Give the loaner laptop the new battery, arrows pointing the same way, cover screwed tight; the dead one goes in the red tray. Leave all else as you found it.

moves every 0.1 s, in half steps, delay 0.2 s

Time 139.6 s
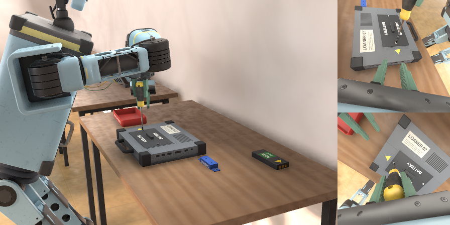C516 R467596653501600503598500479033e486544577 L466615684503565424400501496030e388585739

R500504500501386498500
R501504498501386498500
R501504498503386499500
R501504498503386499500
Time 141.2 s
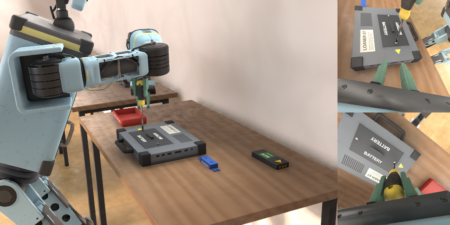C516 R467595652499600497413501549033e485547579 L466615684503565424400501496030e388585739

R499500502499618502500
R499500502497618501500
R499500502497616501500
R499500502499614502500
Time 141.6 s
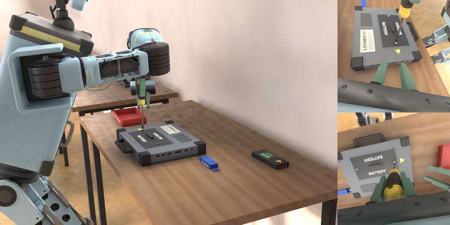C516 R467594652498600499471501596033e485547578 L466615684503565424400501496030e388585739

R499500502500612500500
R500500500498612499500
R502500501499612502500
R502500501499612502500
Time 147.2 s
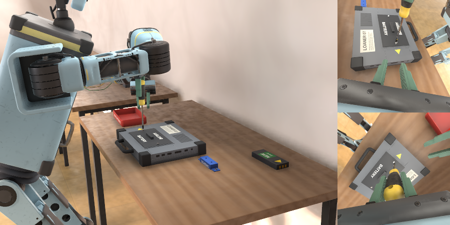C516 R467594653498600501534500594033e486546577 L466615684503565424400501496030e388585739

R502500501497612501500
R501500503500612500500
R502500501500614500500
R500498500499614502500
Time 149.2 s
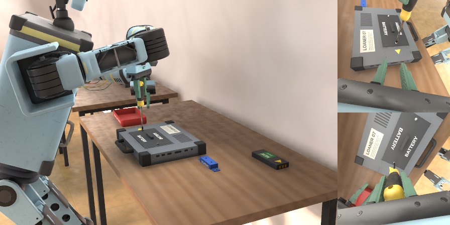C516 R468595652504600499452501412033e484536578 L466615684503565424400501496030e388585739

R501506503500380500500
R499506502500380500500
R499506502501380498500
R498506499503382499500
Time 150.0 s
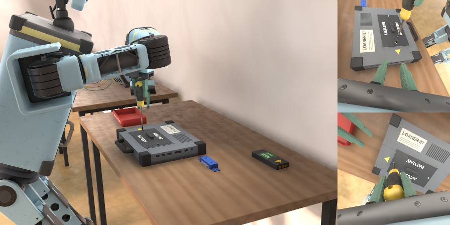C516 R468596653502600503591500458033e486542576 L466615684503565424400501496030e388585739

R499504497503384499500
R500504500503386499500
R500504500501386498500
R500504500501386498500
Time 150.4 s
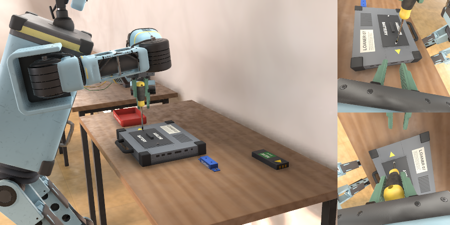C516 R467596653499600503587500550033e486545576 L466615684503565424400501496030e388585739

R501504498503386499500
R501504498503384499500
R501504498503380499500
R501504498501380498500
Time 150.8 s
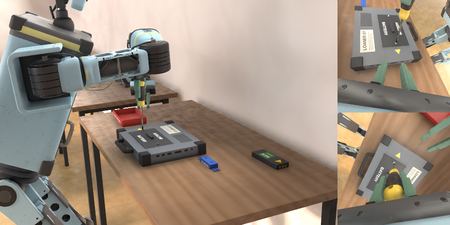C516 R467596652497600500531500595033e486546577 L466615684503565424400501496030e388585739

R503504499501380498500
R503504499501380498500
R503504499501380498500
R503500499501406498500
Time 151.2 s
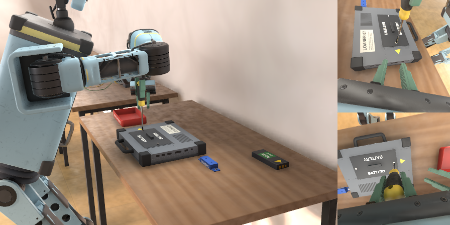C516 R467596652498600497438501578033e485547579 L466615684503565424400501496030e388585739

R503494499500452500500
R502490501500512500500
R500492500500572500500
R497496501500606500500
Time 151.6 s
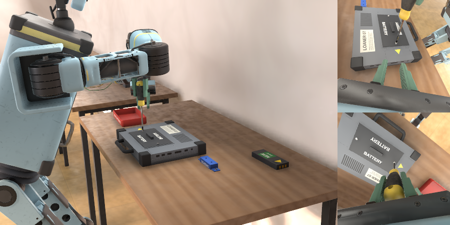C516 R467595652500600496407501537033e485547579 L466615684503565424400501496030e388585739

R499498502499616502500
R499500502499618502500e503488493
R500500500497618501500
R499500502497616501500
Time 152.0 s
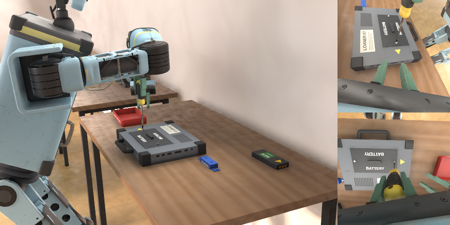C516 R467594652498600498450501587033e485546578 L466615684503565424400501496030e388585739

R499500502499614502500
R499500502500614500500
R500500500500612500500
R502500501499612502500
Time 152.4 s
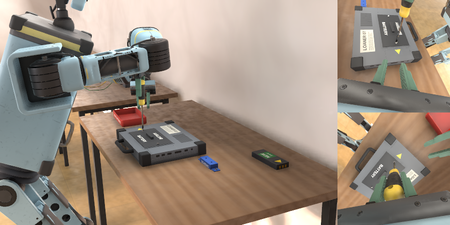C516 R467594653497600500534501594033e486544577 L466615684503565424400501496030e388585739

R502500501499612502500
R502498501497612501500
R502498501497612501500
R500500500497614501500
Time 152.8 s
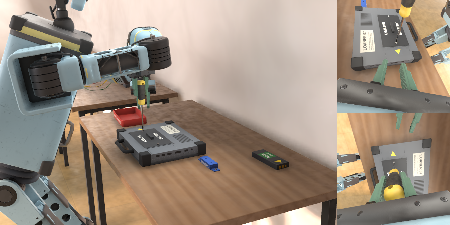C516 R467594653499600503593500537033e486542576 L466615684503565424400501496030e388585739

R500502500500614500500
R500500500500616500500
R503498499497618501500
R503500499497618501500
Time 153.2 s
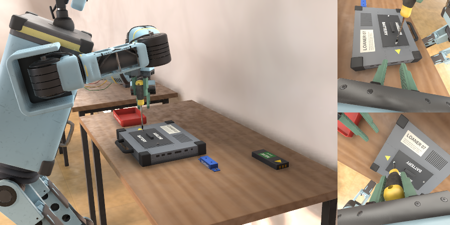C516 R468594653502600503589500455033e486540576 L466615684503565424400501496030e388585739

R501500498497618501500
R501500498499618502500
R501500498500618500500
R501502498498606499500
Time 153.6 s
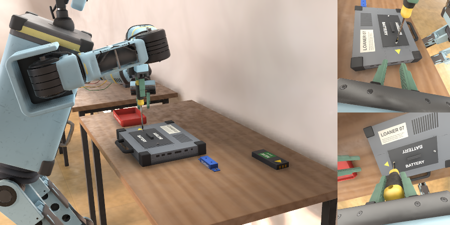C516 R468594652504600501521500402033e485537577 L466615684503565424400501496030e388585739

R498508499497564501500
R498512499
R500510500
R501506498500500500500
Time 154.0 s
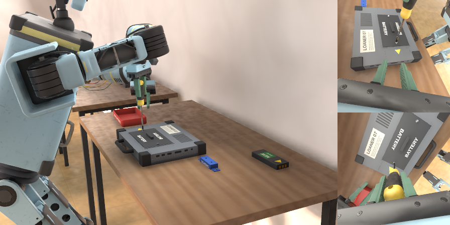C516 R468595652504600498452501412033e484535578 L466615684503565424400501496030e388585739

hold
hold
R500506500500452500500
R501506503501404498500
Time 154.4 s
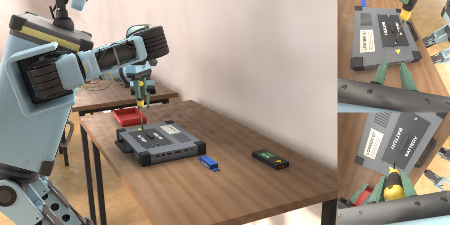C516 R468595652504600499451501413033e484535578 L466615684503565424400501496030e388585739

R499506502501384498500
R499506502501382498500
R500506500502382501500
R500506500502384501500e506512496
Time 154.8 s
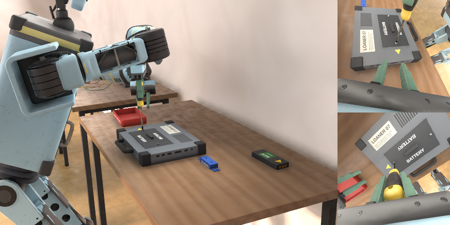C516 R468595653504600501515500401033e485538577 L466615684503565424400501496030e388585739

R500506500503382499500
R497506501501382498500
R499506502501384498500
R500504500500384500500
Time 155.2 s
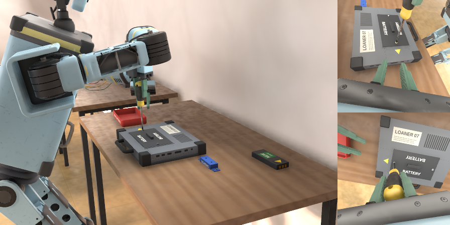C516 R468595653502600503585500447033e486540576 L466616684503565424400501496030e388585739

R501504498502382501500
R499504497503382499500
R499504497503384499500
R500504500501382498500
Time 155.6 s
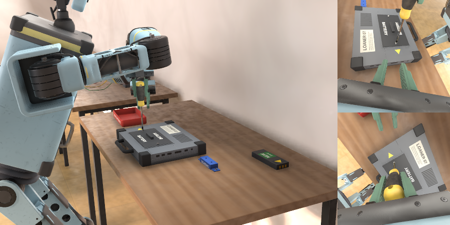C516 R467595653499600503598500519033e486542576 L466615684503565424400501496030e388585739

R500504500501382498500
R501504498501384498500
R501504498503384499500
R501504498503382499500
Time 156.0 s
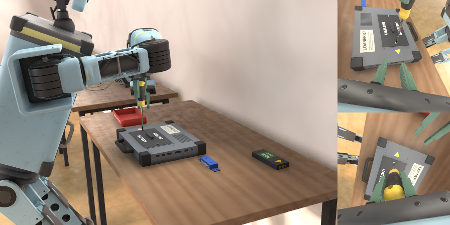C516 R467595653498600501549500587033e486545577 L466615684503565424400501496030e388585739

R501504498501382498500
R503502499501394498500
R503490499500450500500
R501478498500514500500
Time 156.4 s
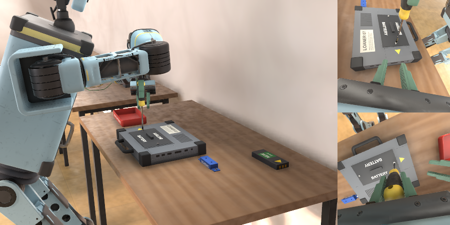C516 R467595652498600499466501594033e486546578 L466615684503565424400501496030e388585739

R503478493498566499500e502476490
R505488487497594501500
R508496479499606502500
R512500473499610502500
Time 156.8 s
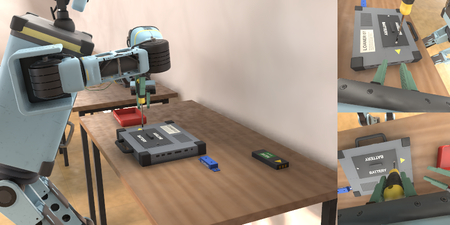C516 R468592651498600498475501597033e486543576 L466615684503565424400501496030e388585739

R516498468500610500500
R517498461498610499500
R519500456497610501500
R521500455499610502500
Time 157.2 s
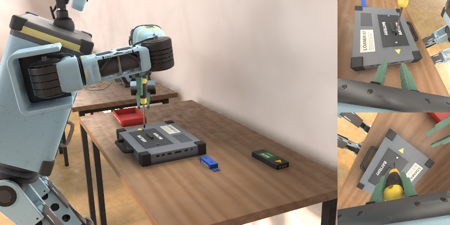C516 R470592646498600501545500589033e489542570 L466615684503565424400501496030e388585739

R522500453499610502500
R521500450497610501500
R521500448497608501500e508478445
R523500449498608499500
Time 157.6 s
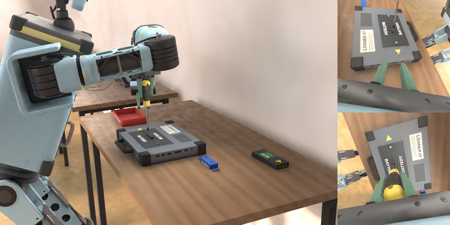C516 R475592634499600503598500518033e493540556 L466615684503565424400501496030e388585739

R523500449500610500500
R520500452499610502500
R519500454497610501500
R517502459497610501500
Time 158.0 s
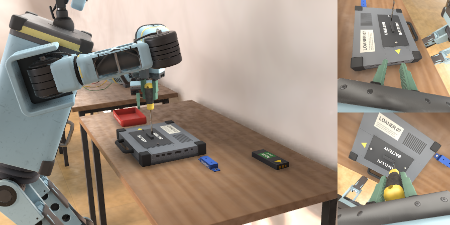C516 R479592625502600503586500448033e493536547 L466615684503565424400501496030e388585739

R516500463499610502500
R514500469499608502500e496480471
R509500476498606499500
R506500483497600501500
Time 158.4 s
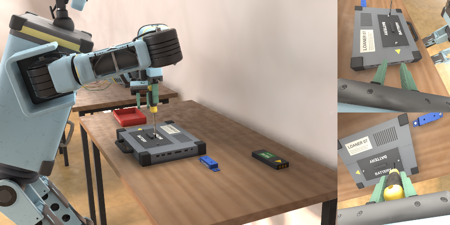C516 R483592615504600501510501401033e493532537 L466615684503565424400501496030e388585739

R503500491500576500500
R501502496500552500500
R500500500500526500500
hold
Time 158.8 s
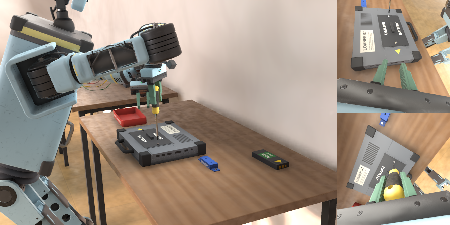C516 R485592611504600499452501412033e492530536 L466615684503565424400501496030e388585739

hold
R501510503500452500500
R503522503500404500500
R503524503500386500500e506524496
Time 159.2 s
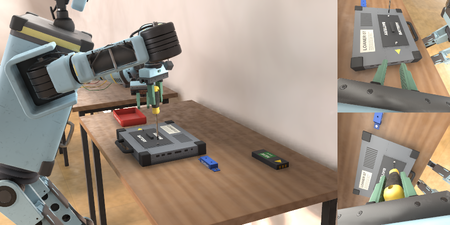C516 R485592611504600499442501418033e492530536 L466615684503565424400501496030e388585739

R499516502500384500500
R499508502501384498500
R500504500503388499500
R500504500502388501500
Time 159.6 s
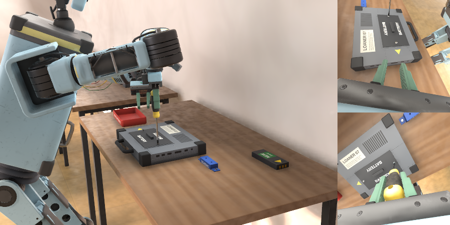C516 R485596612504600501527500404033e494536536 L466615684503565424400501496030e388585739

R500504500500388500500e502510494
R500504500501386498500
R500504500501388498500
R500504500501388498500
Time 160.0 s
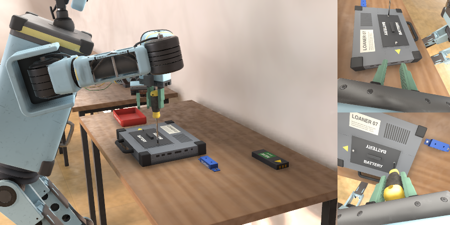C516 R485596612501600503585500447033e494538535 L466616684503565424400501496030e388585739

R500504500501388498500
R501504498501388498500e501510503
R501504498501388498500
R501504498501386498500
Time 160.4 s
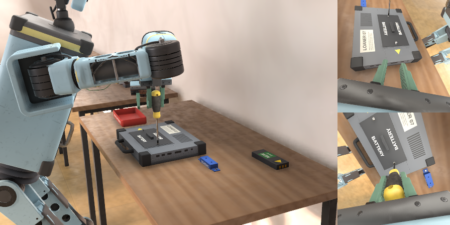C516 R484596612498600502592501538033e495542535 L466615684503565424400501496030e388585739

R501504498501384498500
R503504499501382498500e501506503
R503504499501382498500
R503504499503382499500
